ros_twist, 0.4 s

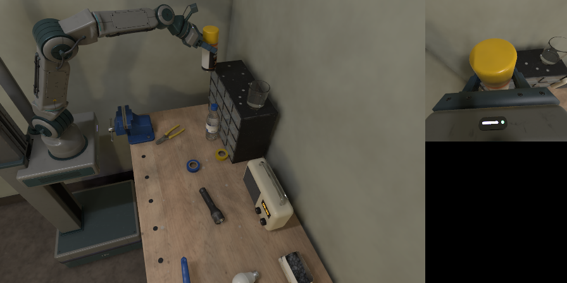R 727 53 444, 84 -1 -55, -1 -100 0, 65. Camera 416 -854 947, 24 61 -76, 95 -30 7

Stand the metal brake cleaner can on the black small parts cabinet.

twist: {linear: {x: 0.125, y: 0.025, z: 0.004}, angular: {x: 0.00, y: 0.00, z: 0.00}}
gripper: {position: 0.052}
